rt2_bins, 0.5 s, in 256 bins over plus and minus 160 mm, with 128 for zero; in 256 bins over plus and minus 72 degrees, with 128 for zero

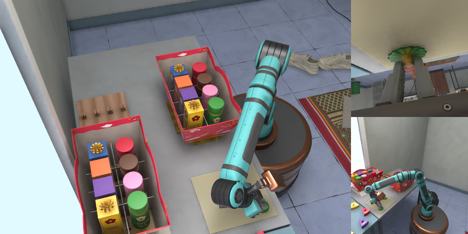R 570 461 18, -65 24 -72, -35 -94 0, 16. Base. Camera 1160 734 1188, -38 -51 -77, -81 59 1

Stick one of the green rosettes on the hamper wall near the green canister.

0 116 112 153 127 124 128 219 128 128 128
